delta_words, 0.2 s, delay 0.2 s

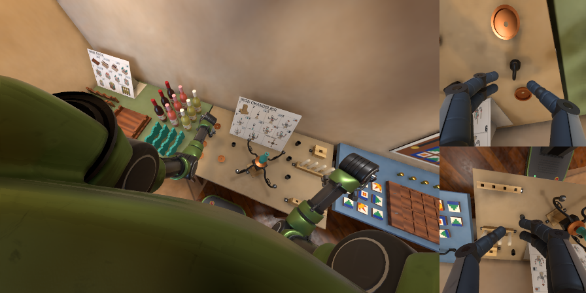R 509 686 127, -3 100 1, -98 -3 18, 22, tips 0 -20 146, 12 19 146, -12 19 146. L -75 938 566, 14 99 4, -60 5 80, 47, tips 0 33 145, 12 -32 146, -12 -32 146. Base. Camera 1828, 0 91 42, 100 0 0

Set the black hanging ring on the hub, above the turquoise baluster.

R right 0 open 1t500499500i500500500m500500500 L left 1 down 38 away 1 open 1t500501500i500499500m500499500 B500500500
